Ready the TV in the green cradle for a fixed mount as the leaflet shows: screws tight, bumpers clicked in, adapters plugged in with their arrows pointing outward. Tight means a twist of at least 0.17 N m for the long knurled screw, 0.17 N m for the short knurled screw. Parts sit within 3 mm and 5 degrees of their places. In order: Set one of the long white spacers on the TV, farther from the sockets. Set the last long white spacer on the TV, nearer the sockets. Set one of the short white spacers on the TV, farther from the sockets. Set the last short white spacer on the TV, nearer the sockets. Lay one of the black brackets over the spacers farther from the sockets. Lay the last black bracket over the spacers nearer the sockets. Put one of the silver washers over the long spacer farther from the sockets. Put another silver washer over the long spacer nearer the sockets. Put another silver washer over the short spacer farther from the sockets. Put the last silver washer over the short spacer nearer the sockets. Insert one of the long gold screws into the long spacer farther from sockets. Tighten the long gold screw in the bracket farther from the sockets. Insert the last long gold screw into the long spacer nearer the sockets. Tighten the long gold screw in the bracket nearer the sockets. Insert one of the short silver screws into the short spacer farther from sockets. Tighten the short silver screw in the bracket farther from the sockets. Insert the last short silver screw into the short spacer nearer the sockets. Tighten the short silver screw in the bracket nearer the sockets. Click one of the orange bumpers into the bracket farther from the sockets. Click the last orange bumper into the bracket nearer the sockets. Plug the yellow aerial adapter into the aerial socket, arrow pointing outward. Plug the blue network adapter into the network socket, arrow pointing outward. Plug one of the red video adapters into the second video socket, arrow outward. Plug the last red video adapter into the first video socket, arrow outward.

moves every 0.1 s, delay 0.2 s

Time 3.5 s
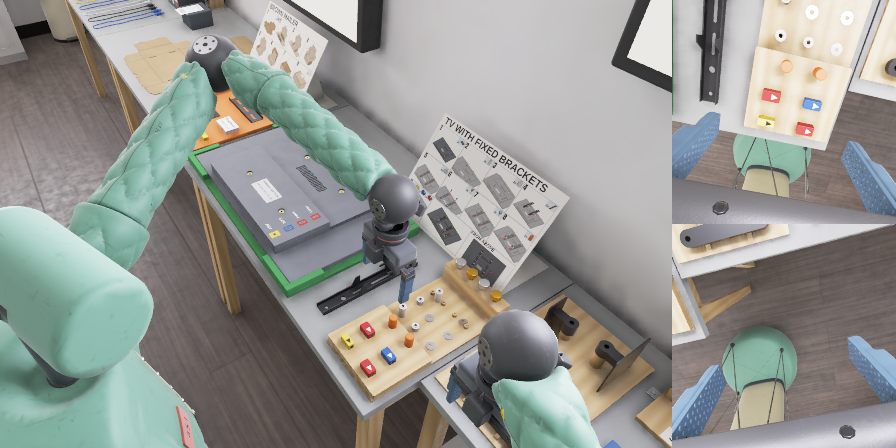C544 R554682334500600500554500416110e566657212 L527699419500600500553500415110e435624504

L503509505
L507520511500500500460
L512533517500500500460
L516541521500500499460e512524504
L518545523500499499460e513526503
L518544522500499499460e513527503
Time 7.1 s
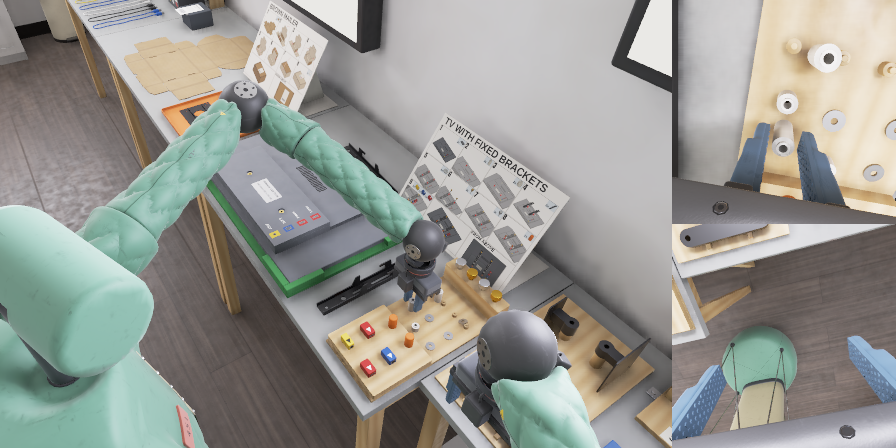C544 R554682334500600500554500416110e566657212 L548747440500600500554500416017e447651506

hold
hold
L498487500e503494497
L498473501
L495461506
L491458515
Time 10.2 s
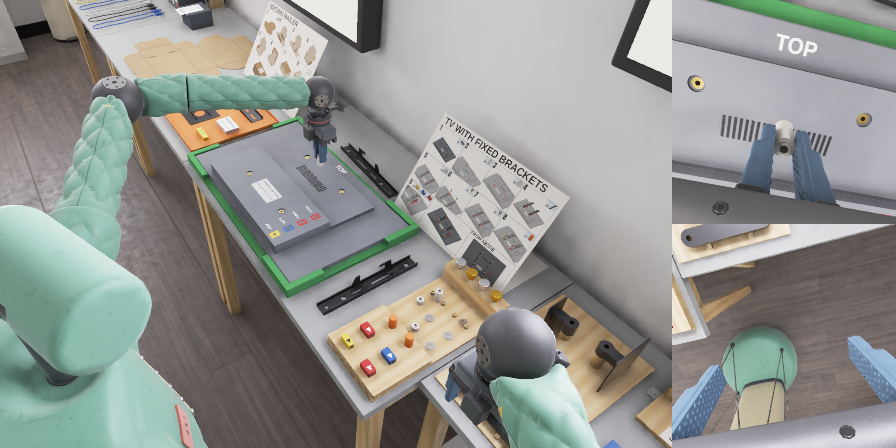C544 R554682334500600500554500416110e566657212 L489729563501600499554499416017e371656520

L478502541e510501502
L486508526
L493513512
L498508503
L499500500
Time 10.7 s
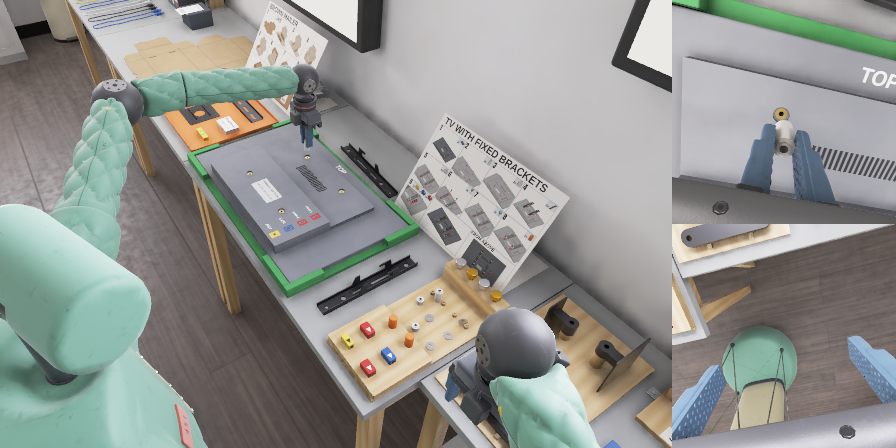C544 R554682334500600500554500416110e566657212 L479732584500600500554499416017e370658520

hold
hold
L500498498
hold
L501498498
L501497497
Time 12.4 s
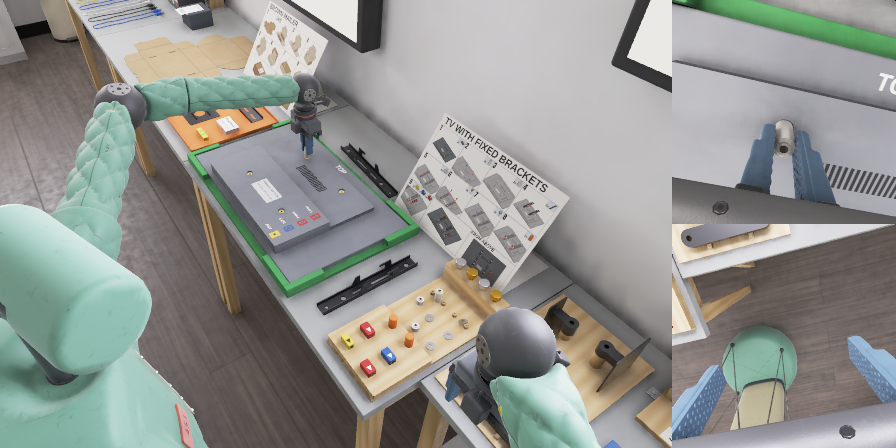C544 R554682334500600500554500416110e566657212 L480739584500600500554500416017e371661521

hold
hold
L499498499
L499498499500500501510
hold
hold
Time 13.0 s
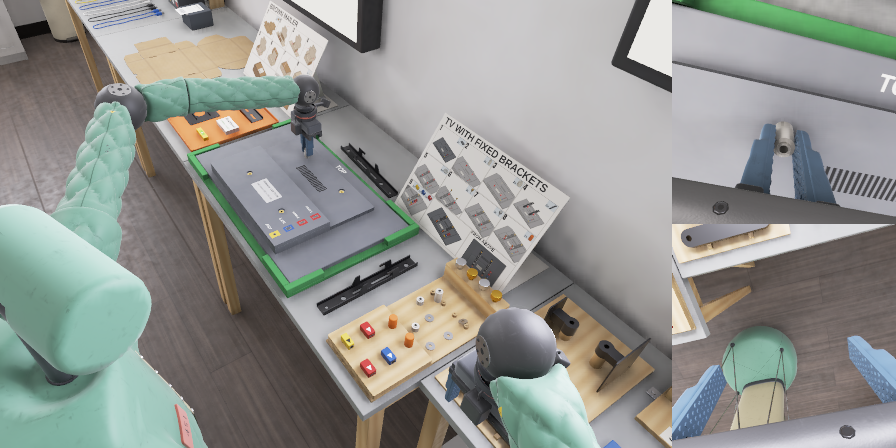C544 R554682334500600500554500416110e566657212 L479740584500600500554500416023e371661521

hold
L500496498
L500486498
L501476496e506493500
L509474483e508489500
L519479469e510491500
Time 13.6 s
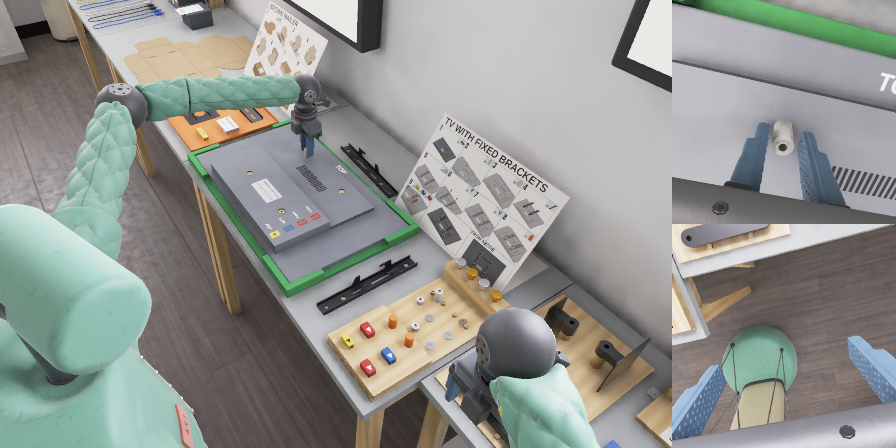C544 R554682334500600500554500416110e566657212 L480738584500600500554500416027e371661521

L526488459e513496501
L528496455e515497501
L529498453e518495501
L529498453e520495501
L528498455e521496501
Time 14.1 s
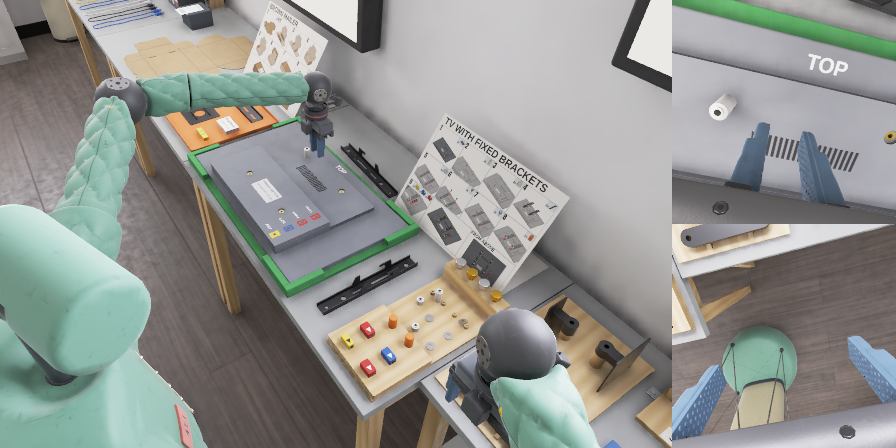C544 R554682334500600500554500416110e566657212 L490730567500600500554500416027e373657520

L528498454e524495501
L529498453e527495501
L529498454e530497501
L529498454e531496500
L528498454e532494499
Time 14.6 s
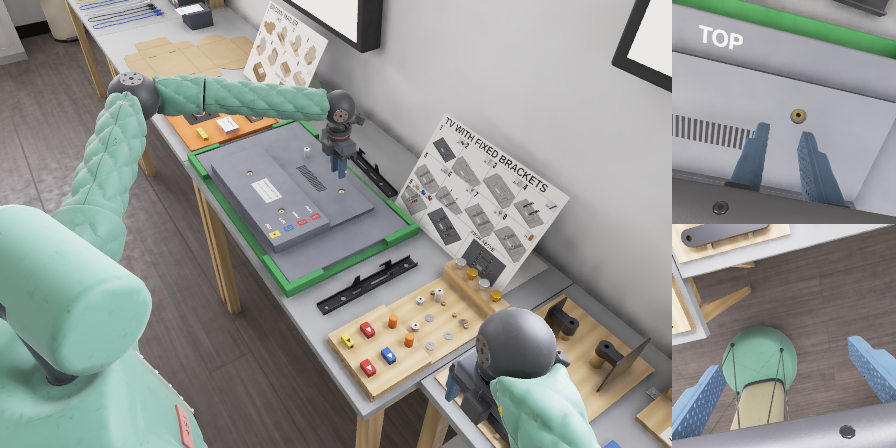C544 R554682334500600500554500416110e566657212 L505730542500600500554501416027e382654521

L528498455e533496499
L529498453e536496498
L528499455e536497497
L528499454e539495495
L528498455e539494494
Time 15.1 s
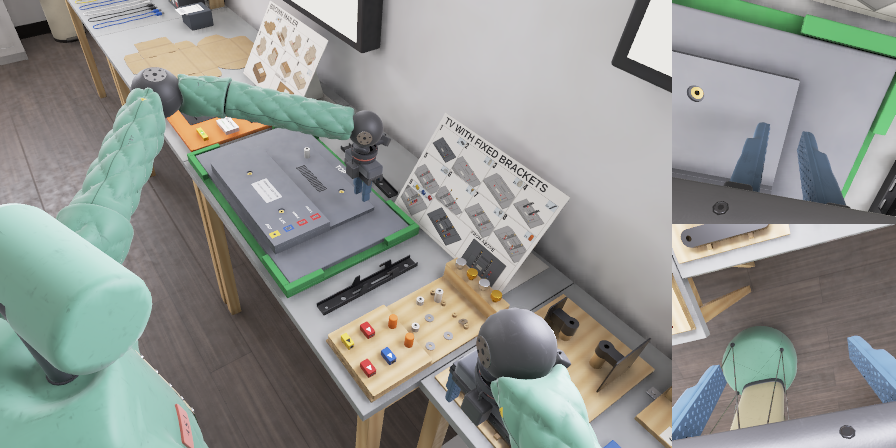C544 R554682334500600500554500416110e566657212 L521730517499600500554500416027e397650520

L528498454500499499500e541496493
L527499454e542498492
L527499455e542499491
L528498454e544499489
L528498455e545499487
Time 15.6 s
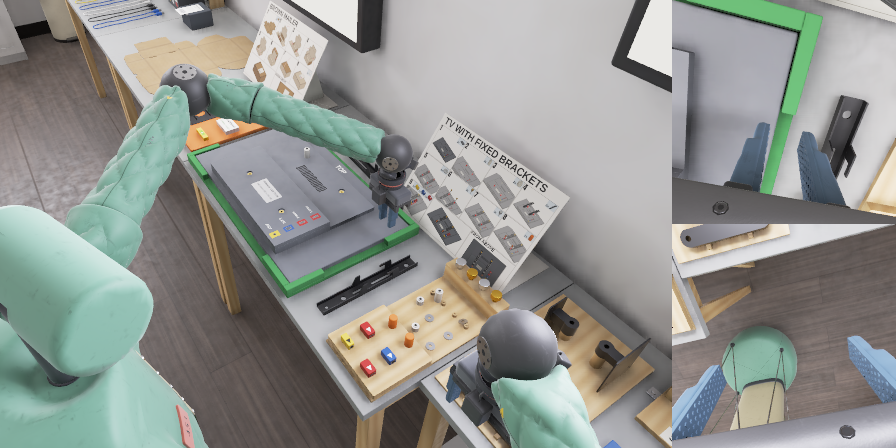C544 R554682334500600500554500416110e566657212 L538730490500600500554500416027e419646516

L528498455e546499485
L528499455e545501484
L527499456e544503483
L527500456e545503481
L525505459e542505481
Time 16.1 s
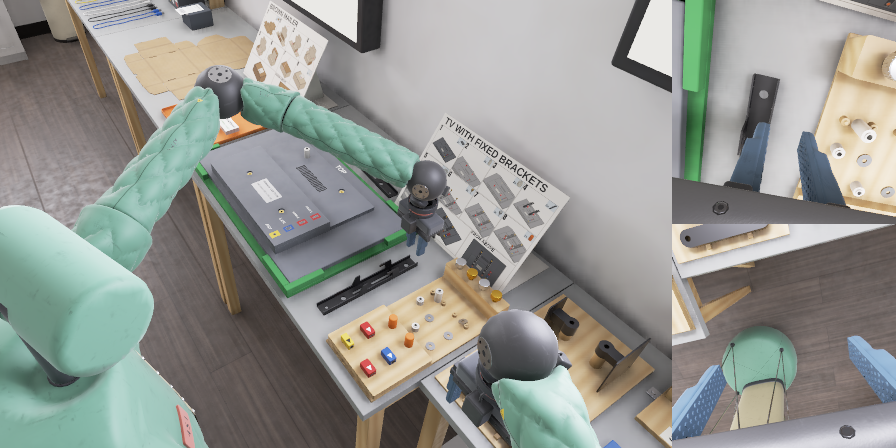C544 R554682334500600500554500416110e566657212 L553730467500600500555501416027e437644510

L521512464e539510482
L512517479e527513488
L504518491e516514494
L500511499e509511497
hold
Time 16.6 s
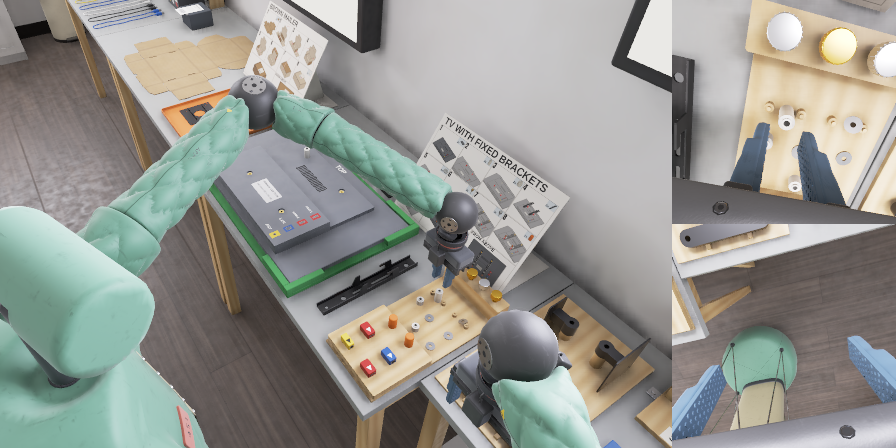C544 R554682334500600500554500416110e566657213 L565735447500600500554501416027e455646501

L498498500
hold
hold
hold
L498499501
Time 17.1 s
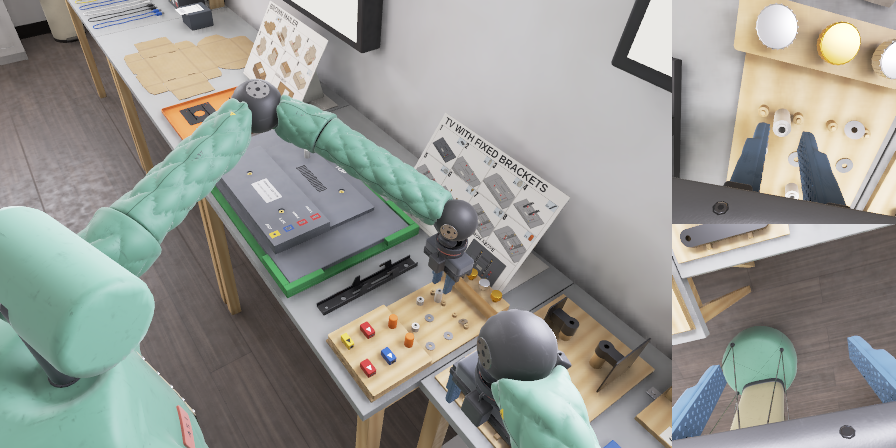C544 R554682334500600500554500416110e566657212 L565738447500600500554500416027e456647501

L497499503
hold
hold
hold
L499507499
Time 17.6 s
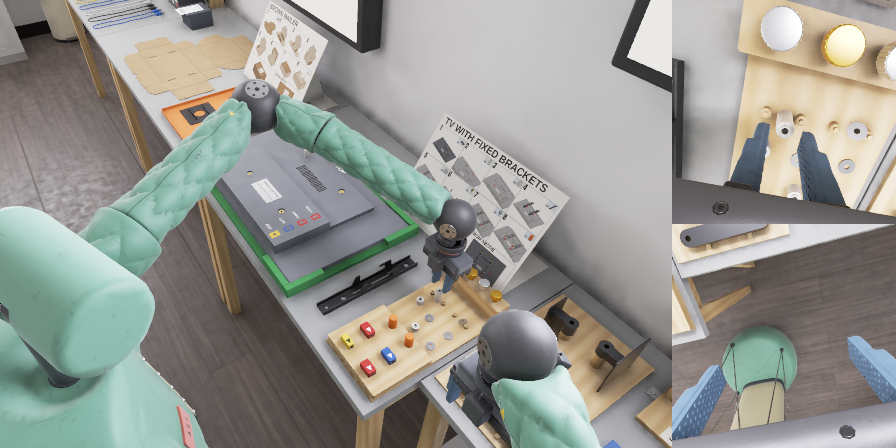C544 R554682334500600500554500416110e566657212 L565739448500600500554500416027e455648501

L498516498
L498519499
L499516500
L499508500
Le506503497
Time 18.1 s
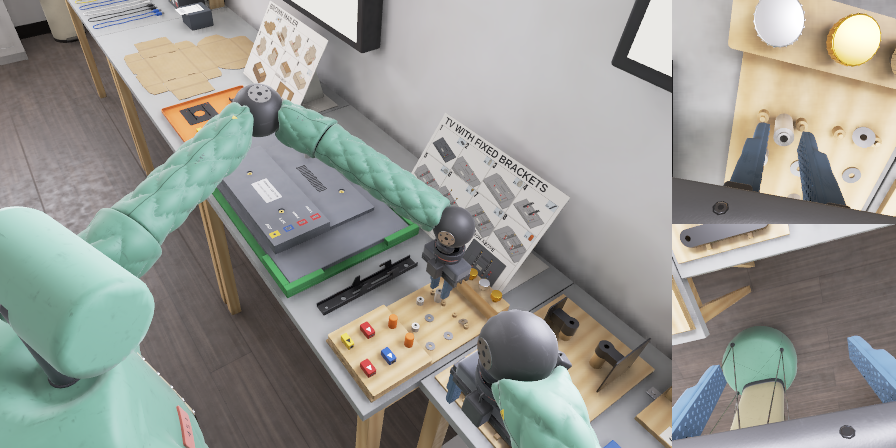C544 R554682334500600500554500416110e566657212 L565744447500600500554500416027e456651501

hold
hold
hold
L499499501500500500482
hold
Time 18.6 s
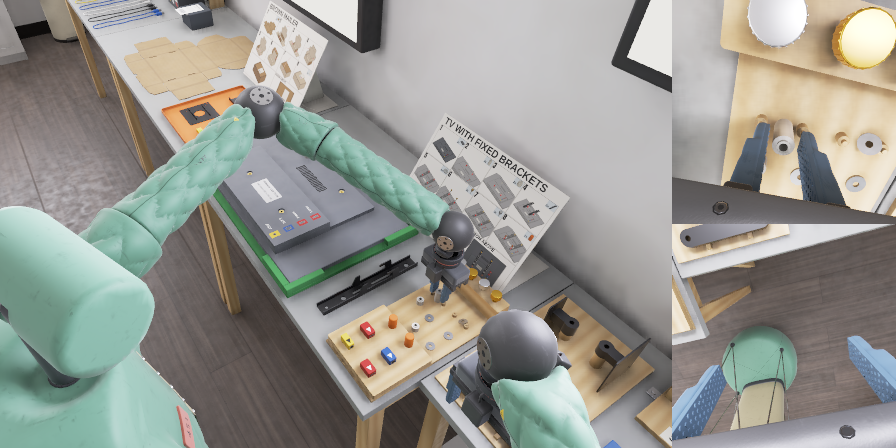C544 R554682334500600500554500416110e566657212 L565747447500600500554500416027e457651501

hold
hold
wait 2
L499487500
L498473501
L494461506e495485500
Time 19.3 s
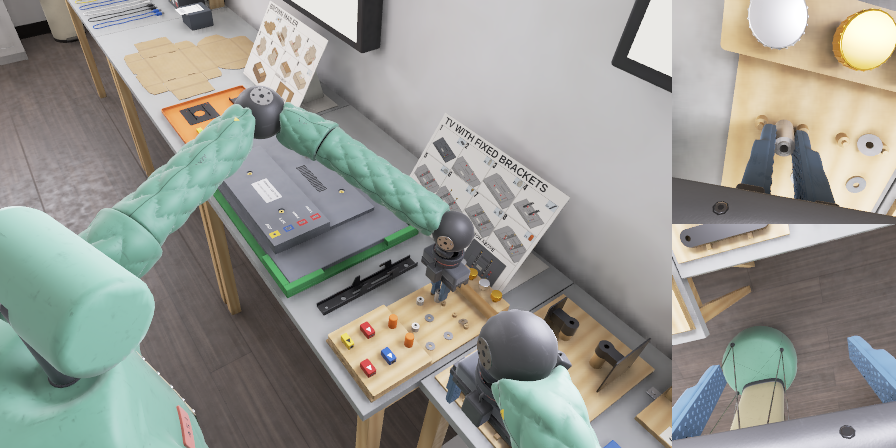C544 R554682334500600500554500416110e566657212 L565747447500600500554500416016e456651501

L489457514e486482504
L481467528e477490510
L474484540e470501515
L471495546e468506516
L470499546e467506515
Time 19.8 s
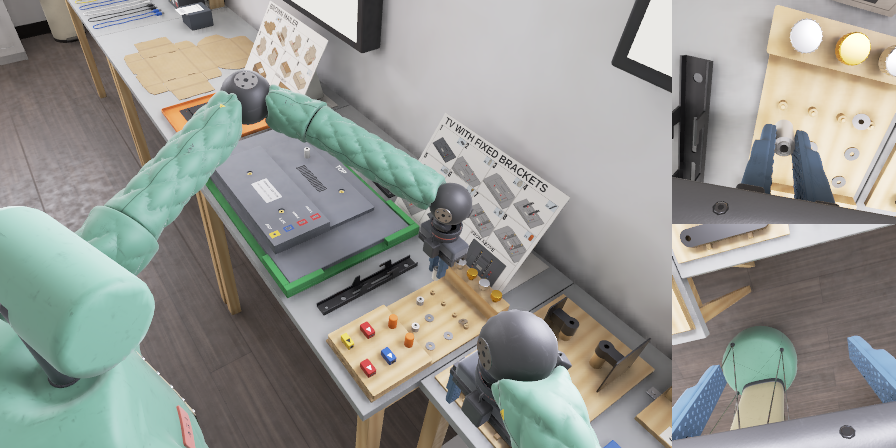C544 R554682334500600500554500416110e566657213 L560730453500600500554500416016e448643504

L470499546e467507514
L470498545e469508512
L470498546e468508511
L469499546e468508510
L470499546e470506508
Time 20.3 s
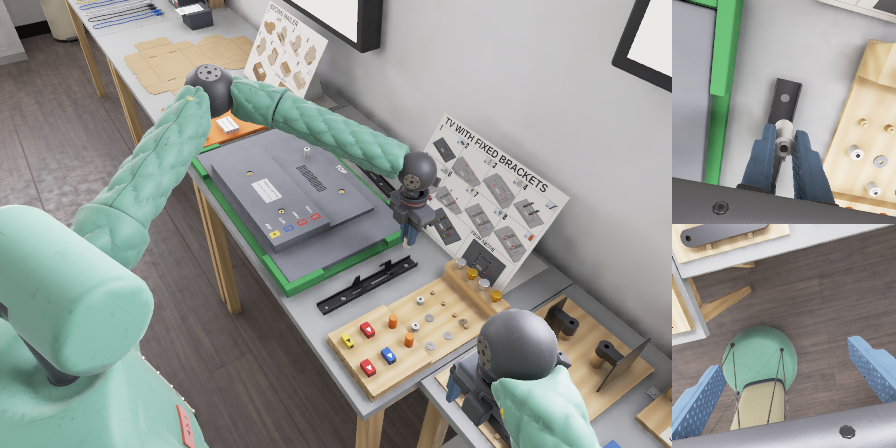C544 R554682334500600500554500416110e566657212 L545729479500600500554500416016e426645513

L470499546
L470498546
L470499546e473508505
L471499545e477505503
L470498546e477507503
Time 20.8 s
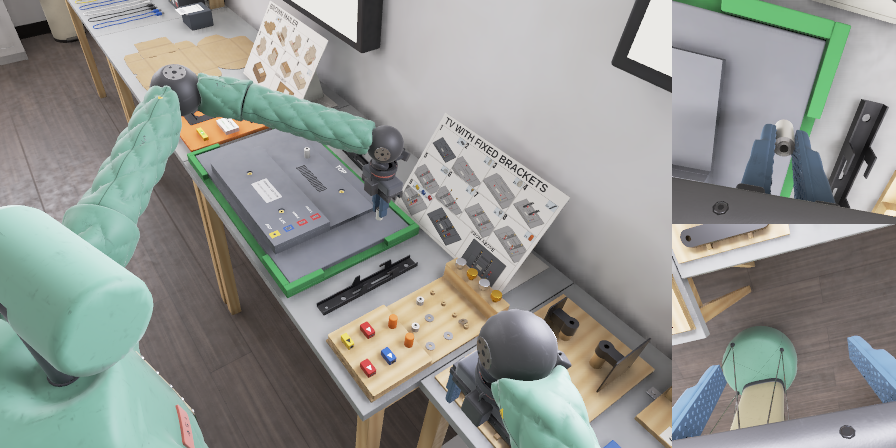C544 R554682334500600500554500416110e566657212 L528729507500600500554500416016e402649519

L470498545e479509503
L470498545e480508502
L472501542e484507501
L474503539e489508501
L484508525e497507501
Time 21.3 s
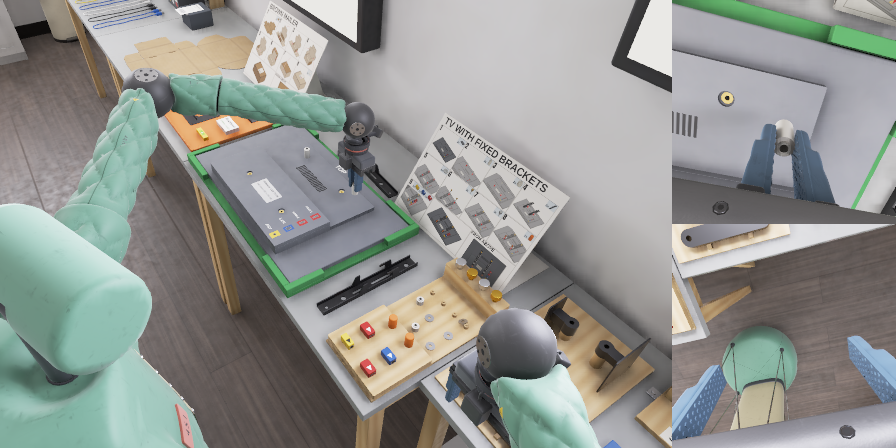C544 R554682334500600500554500416110e566657212 L512729532500600500554500416016e386652521

L491513512
L497509503
hold
hold
hold
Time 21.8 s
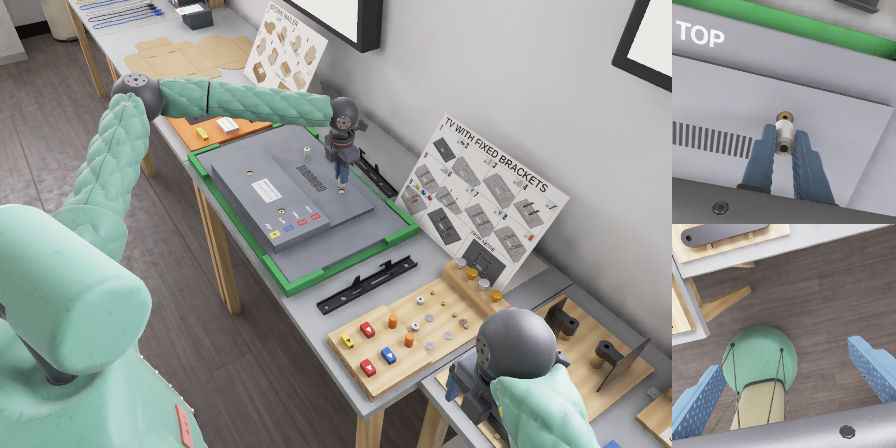C544 R554682334500600500554500416110e566657212 L506734542500600500554500416016e383655521

hold
hold
L500498498
L501498497
hold
hold
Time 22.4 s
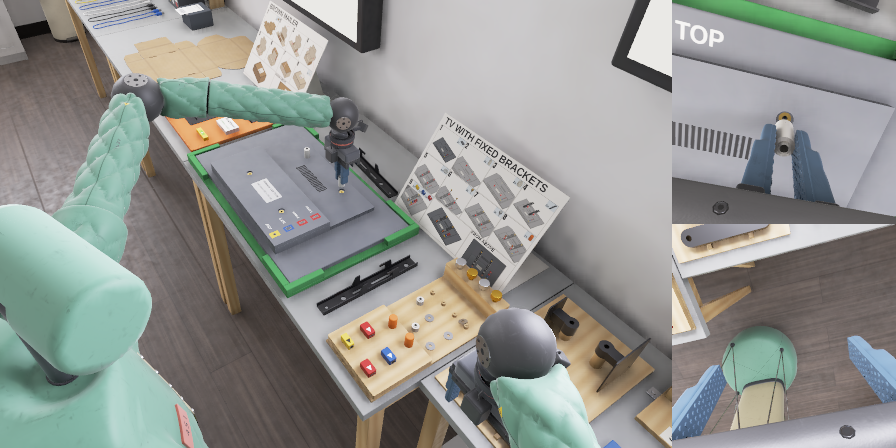C544 R554682334500600500554500416110e566657212 L506734542500600500554500416016e383655521

hold
L499505500
L499511500
L499511499
L499507499
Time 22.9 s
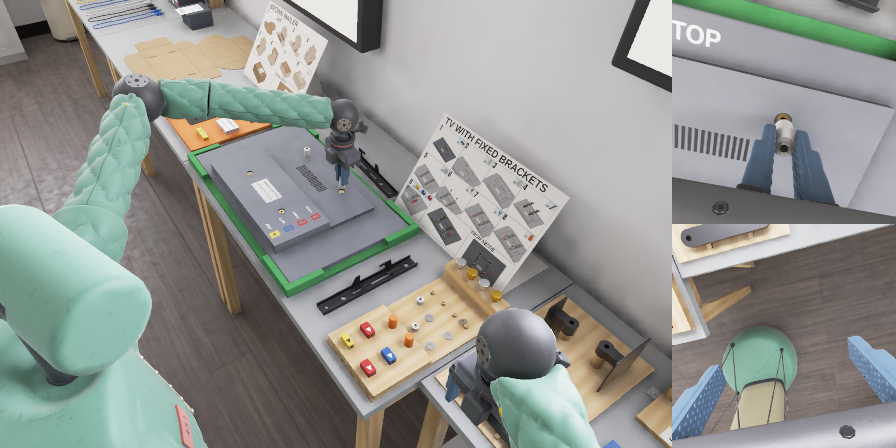C544 R554682334500600500554500416110e566657212 L506736542500600500554500416016e383655521

L499505499
L499503499
L500501499
hold
hold
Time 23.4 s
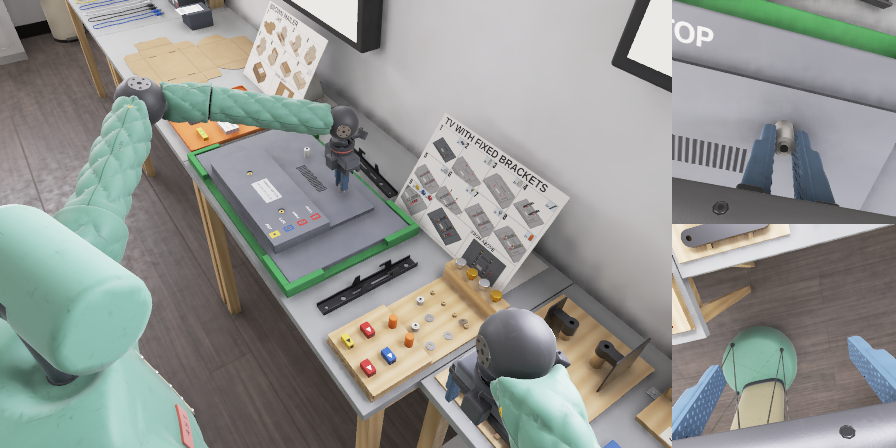C544 R554682334500600500554500416110e566657212 L506740542500600500554500416016e384657521

hold
hold
L499499499500500500511
hold
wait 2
L500491499
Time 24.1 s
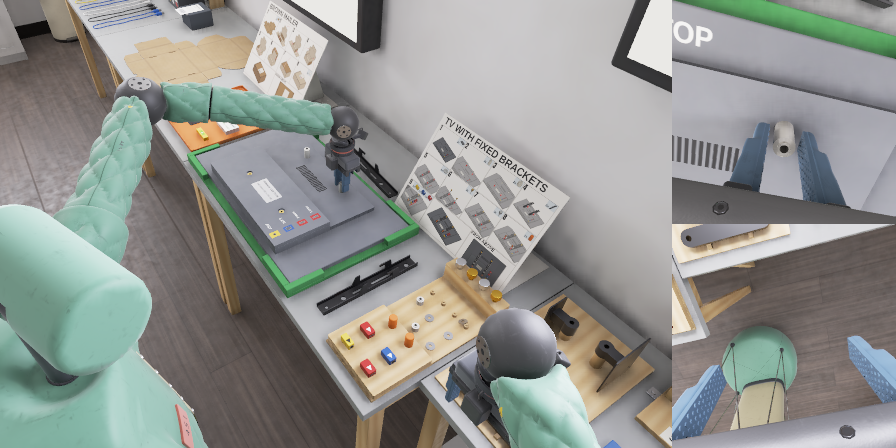C544 R554682334500600500554500416110e566657212 L506740542500600500554500416027e384657521

L500480499e506492499
L504475491
L511477475
L517484462
L522492455e526492499
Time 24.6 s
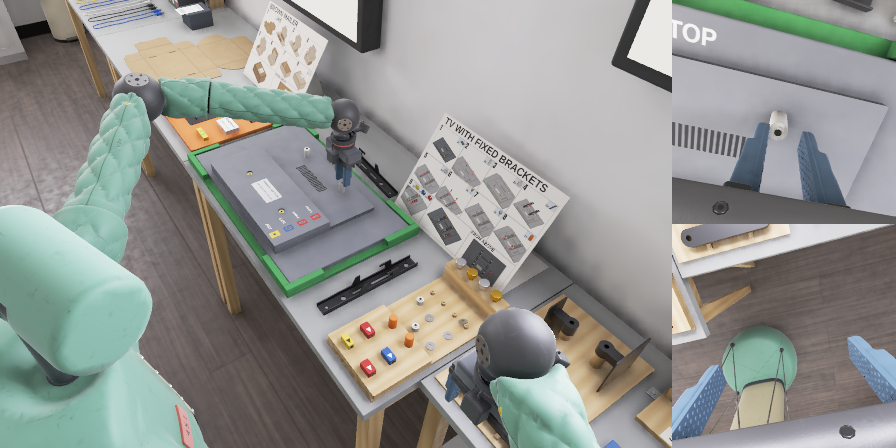C544 R554682334500600500554500416110e566657212 L508733539500600500555500416027e383654521

L523497453
L523498452
L523498451e533496498
L522499453e535494497
L522499453e536495496
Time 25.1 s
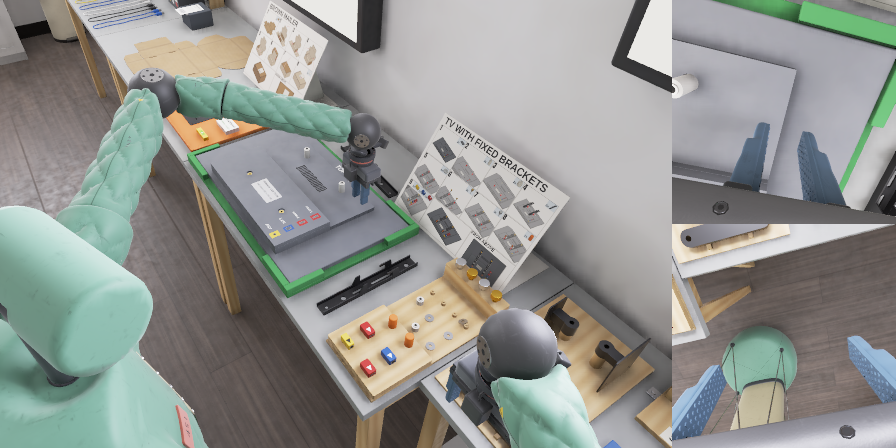C544 R554682334500600500554500416110e566657212 L521730512500600500554500416027e396650520

L522499452e537497495
L523499452e539498494
L523499453e539497493
L523498453e541496491
L522498452e541497490
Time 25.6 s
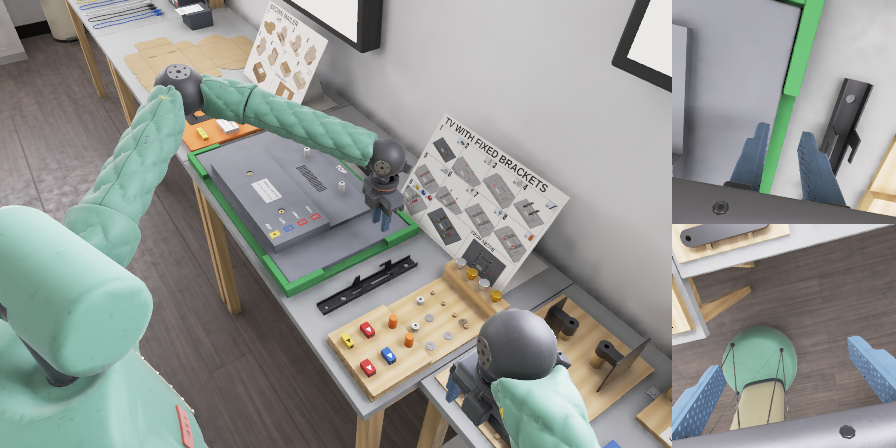C544 R554682334500600500554500416110e566657212 L533730486500600500555500416027e414647517

L522498452e543498488
L522499454e543499487
L523500453e544500485
L522502454e543501484
L519510459e540506485
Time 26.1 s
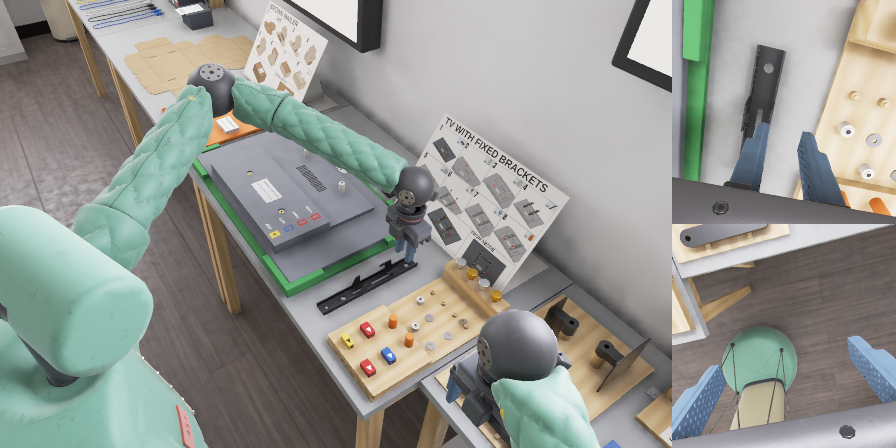C544 R554682334500600500554500416110e566657212 L546730460500600500554500416027e434644510

L514522468e534513488
L508528479e527517491
L504524491e517516495
L500515498
L498506500
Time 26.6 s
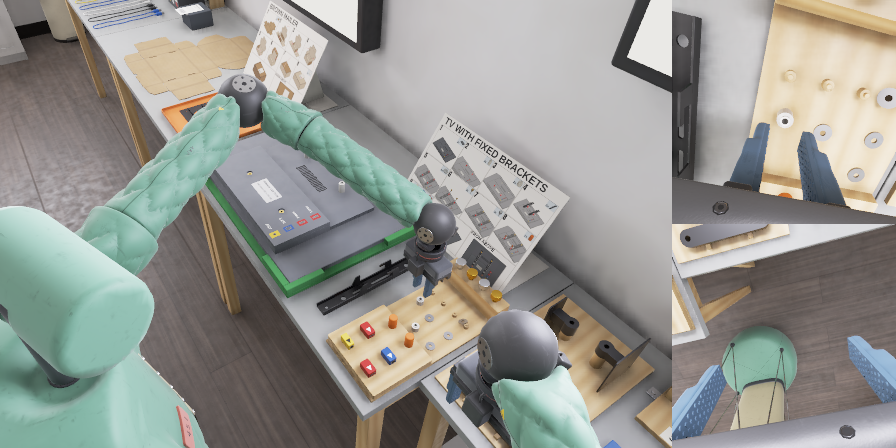C544 R554682334500600500554500416110e566657213 L553740445500600500554500416027e448647505

L498500500500501500500
hold
hold
L499506501
L499513502
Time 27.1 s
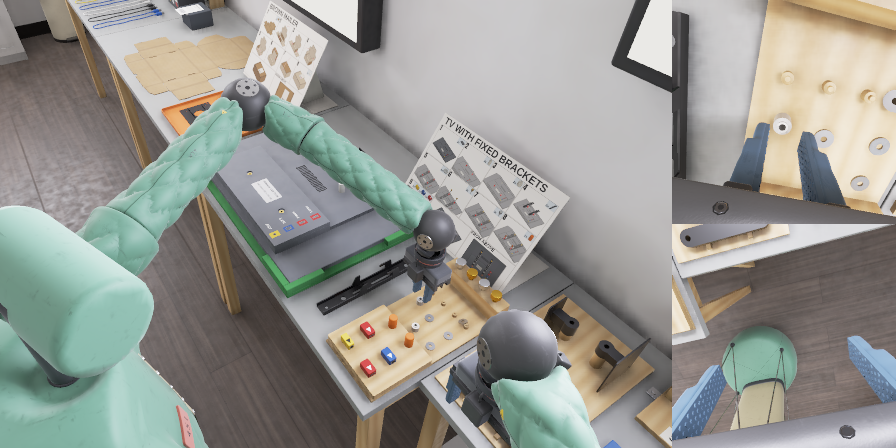C544 R554682334500600500554500416110e566657212 L553743444500600500554500416027e449649505

L499515502
L499511501
L498505500
L498501499
hold
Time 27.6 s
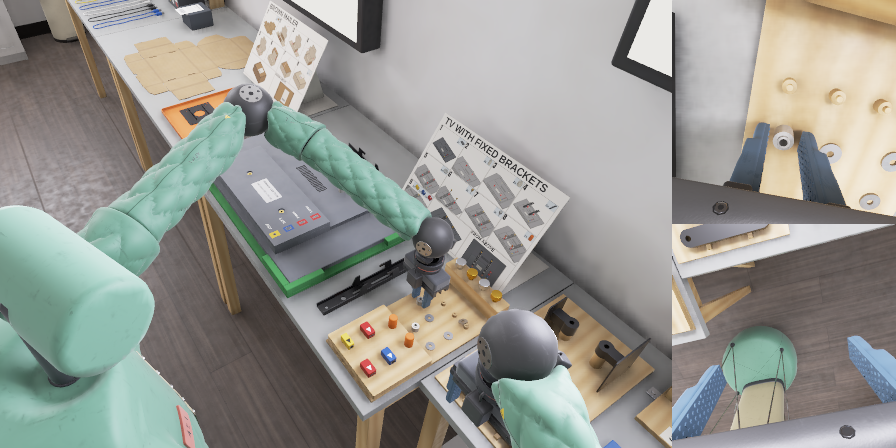C544 R554682334500600500554500416110e566657212 L553750445500600500554500416027e450653505

hold
L499498501500500500482
hold
hold
L499499500
hold
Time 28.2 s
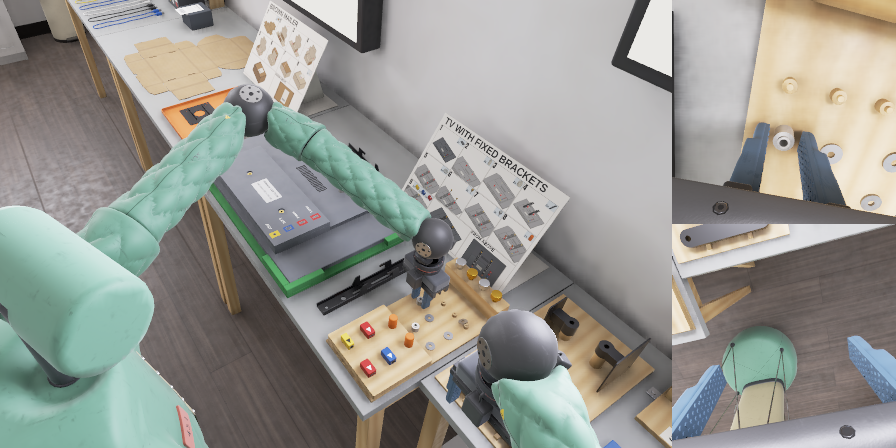C544 R554682334500600500554500416110e566657212 L553750445499600500554500416027e450653505

hold
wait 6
L498499501
hold
L498499501
hold
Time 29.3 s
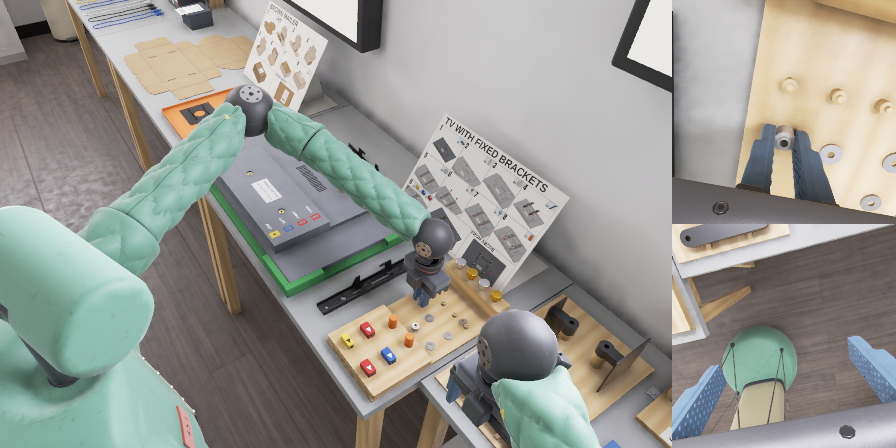C544 R554682334500600500554500416110e566657212 L553750445499600500554500416017e450653505

hold
L498487500e502495498
L498473501e498488499
L494460504e492484501
L488456510e485484504
L477464521e472488510
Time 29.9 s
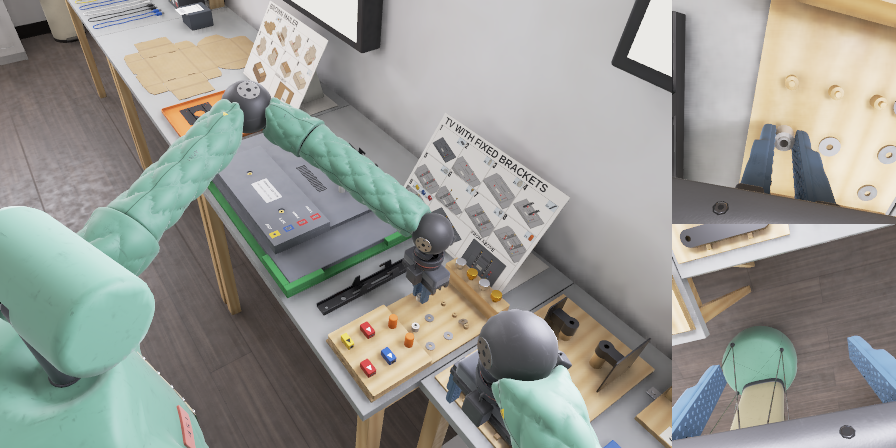C544 R554682334500600500554500416110e566657212 L553745445500600500554500416017e449649505

L466477531e461494515
L461490536e458502516
L459496539e455506516
L459499538e455507514
L459499537e455508512
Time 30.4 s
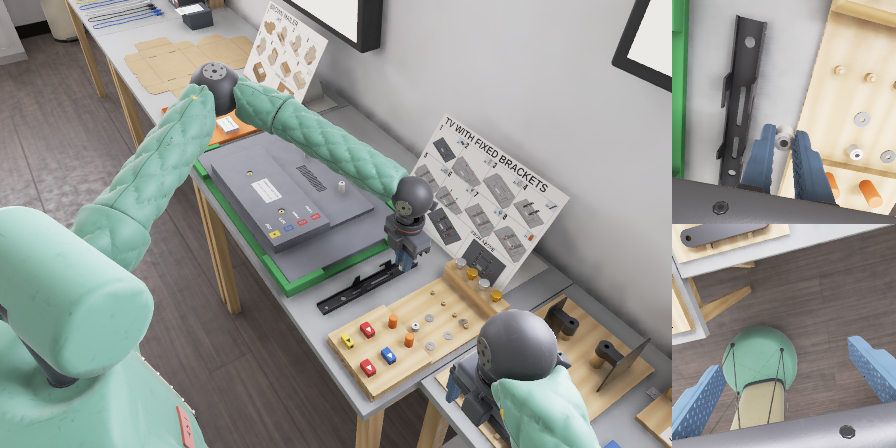C544 R554682334500600500554500416110e567657213 L540729458500600500554500416017e429643512

L460499537e455508510
L460499537500500500500e455509508
L459499538e455510506
L459499538e455510504
L459499537e456511502
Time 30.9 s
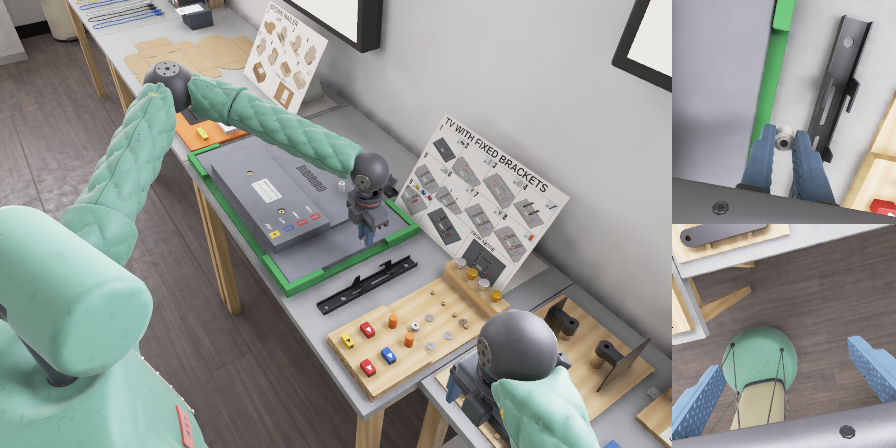C544 R554682334500600500554500416110e566657212 L518729479500600500554500416017e401646519

L459498538e454513501
L460499537e458512499
L459499538e459512497
L460499537e461514496
L459498538e461513494
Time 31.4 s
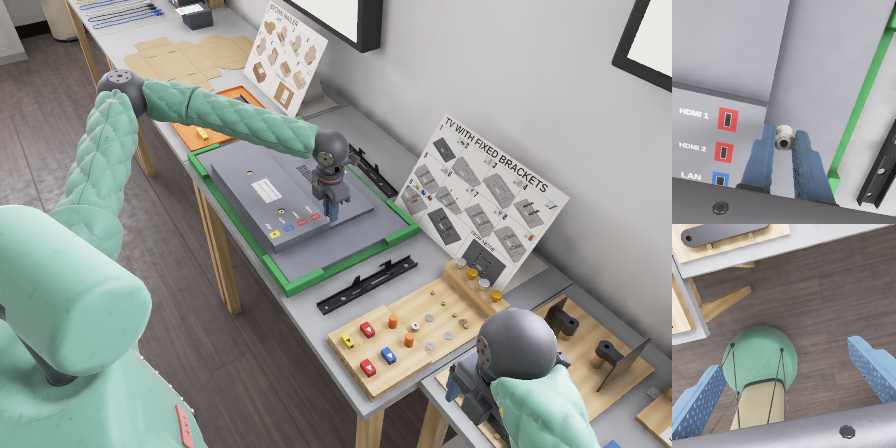C544 R554682334500600500554500416110e566657212 L494730502500600500554500416017e368654519

L459499537e464513493
L460498536e466513492
L460498537e467511491
L460499537
L460498537
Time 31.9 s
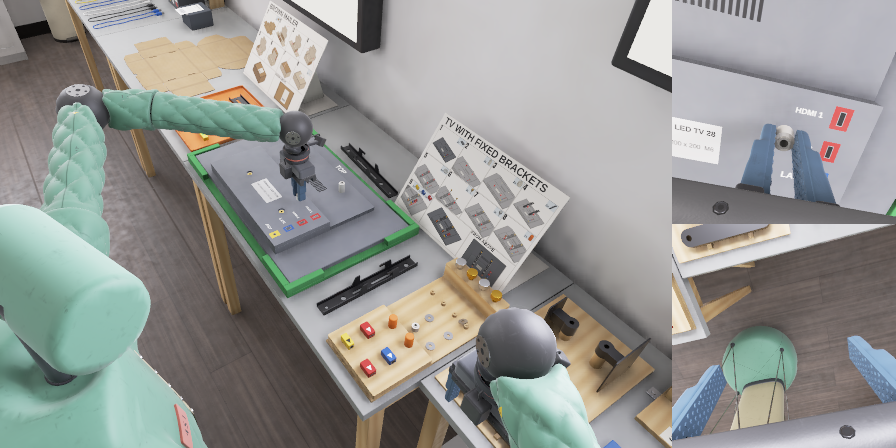C544 R554682334500600500554500416110e566657212 L475730521500600500554500416017e349660516

L459498537
L459498536
L461498535
L462498535
L466499532
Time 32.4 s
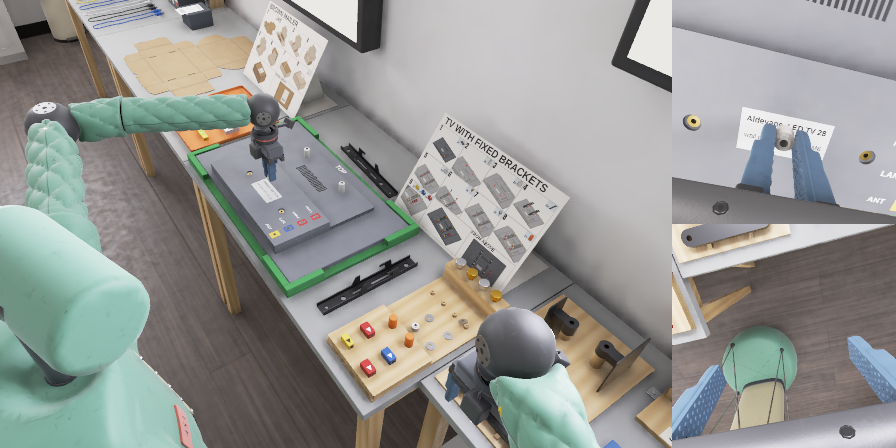C544 R554682334500600500554500416110e566657212 L453730542500600499554499416017e331669509

L474503523
L485506512
L493504505
hold
hold
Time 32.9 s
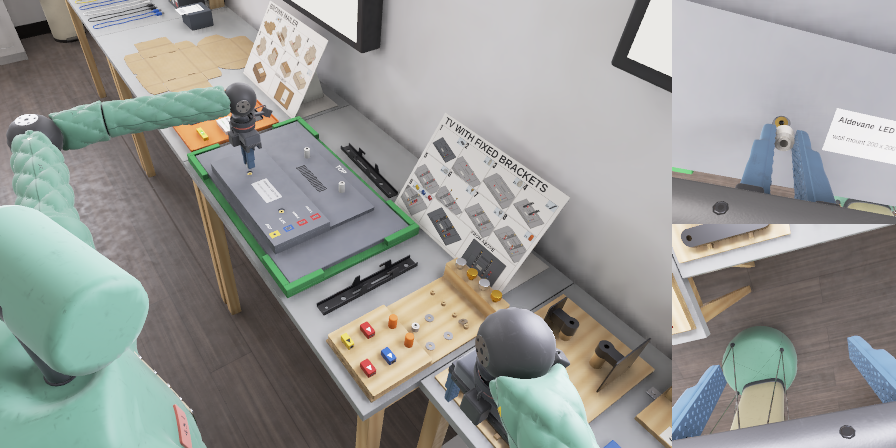C544 R554682334500600500554500416110e566657212 L437732557500600500554500416017e322673505

hold
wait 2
L501498498
L501497497
hold
hold
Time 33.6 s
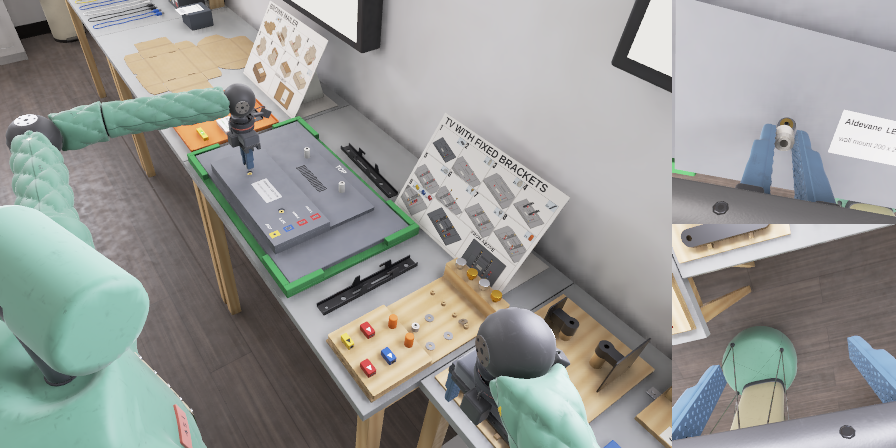C544 R554682334500600500554500416110e566657212 L437732557500600500554500416017e322673505

L500498499
L500499499
L500505498
L500510497
L500510498
L500507499
L500504499
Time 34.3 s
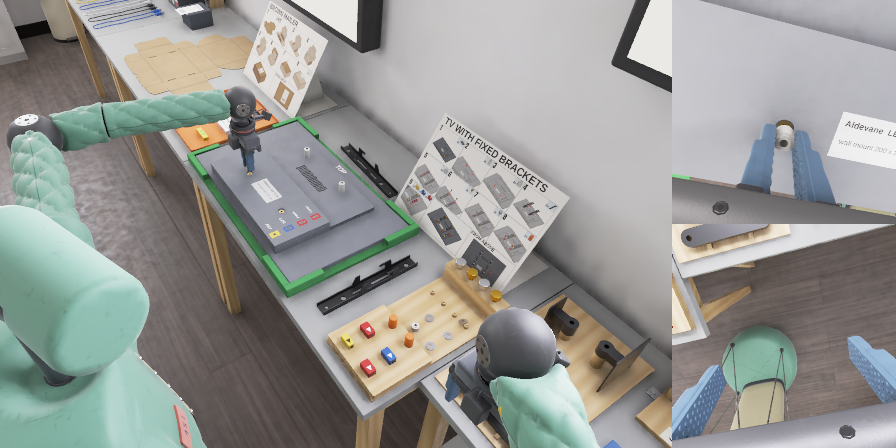C544 R554682334500600500554500416110e566657212 L437735557500600500554500416017e322673505

L500503498
hold
hold
L500502499
hold
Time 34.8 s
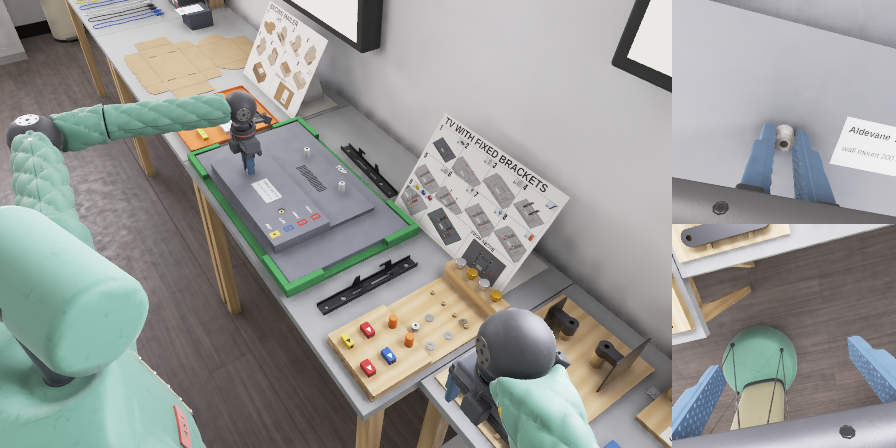C544 R554682334500600500554500416110e566657212 L437737557500600500554500416017e322673505

L500498499
hold
hold
hold
hold
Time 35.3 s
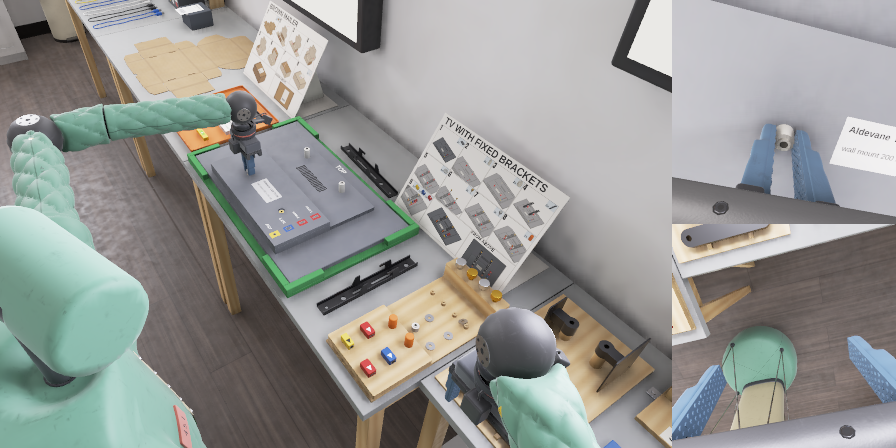C544 R554682334500600500554500416110e567657213 L437737557500600500554500416016e322673505

hold
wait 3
L499498498500500500511
hold
hold
L500497499
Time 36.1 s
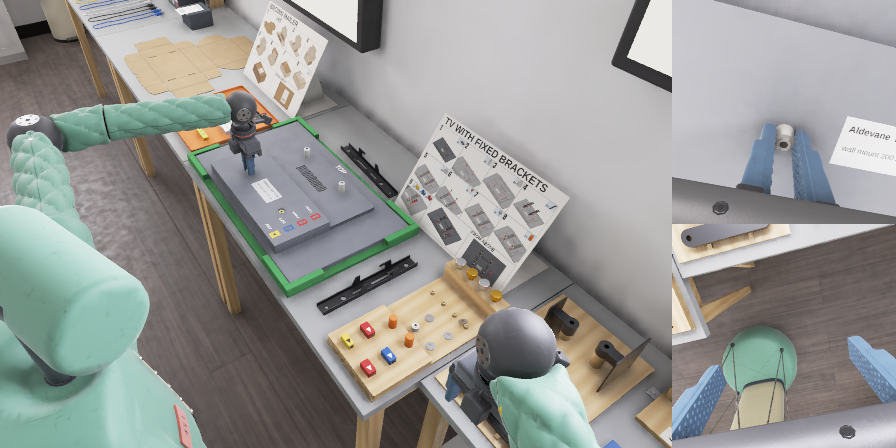C544 R554682334500600500554500416110e566657212 L437737556500600500554500416020e322673505

L501492499
L502483498
L508481489
L520485474
L531490464
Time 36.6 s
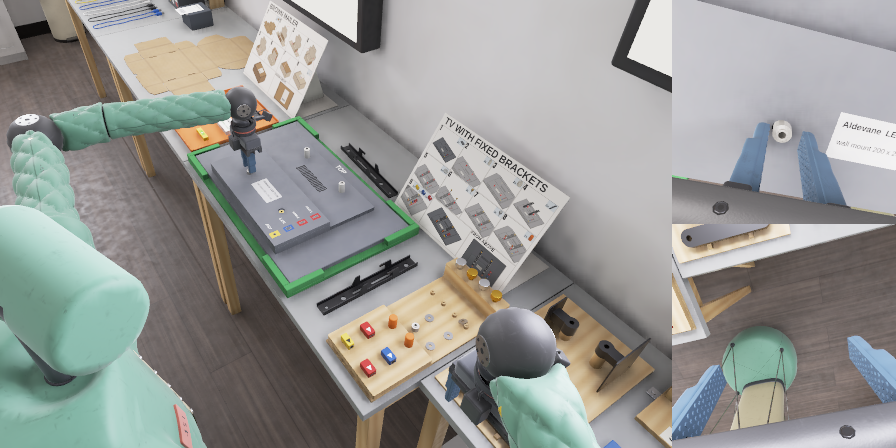C544 R554682334500600500554500416110e566657212 L438733556500600500554500416027e322673505

L534495460
L535498457
L535498458
L535498459e531488513
L535499458e532485513
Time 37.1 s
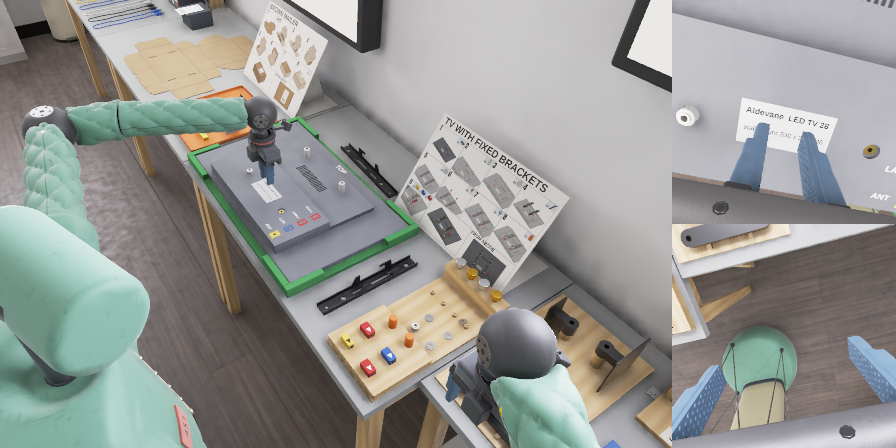C544 R554682334500600500554500416110e566657212 L455730536499600500554500416027e330670509

L534498458
L534498458
L535498457
L535498458e543485511
L535498459
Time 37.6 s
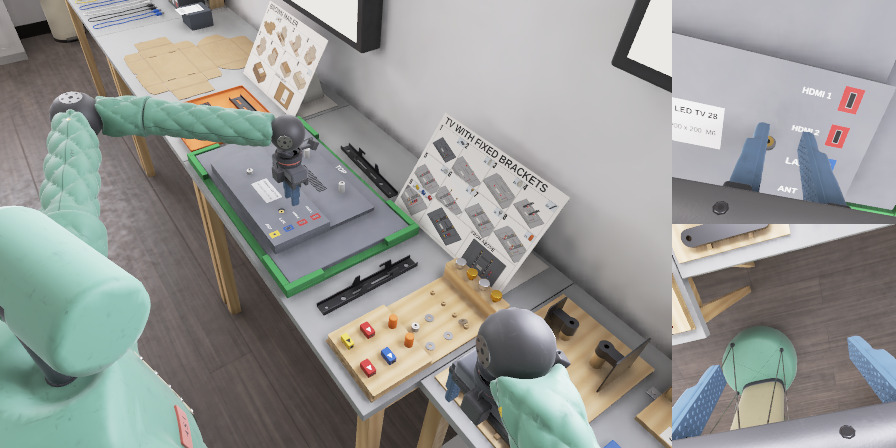C544 R554682334500600500554500416110e566657212 L474730514499600500554500416027e346664515

L535497458
L535498458
L535498458e552487506
L535499458
L535498458
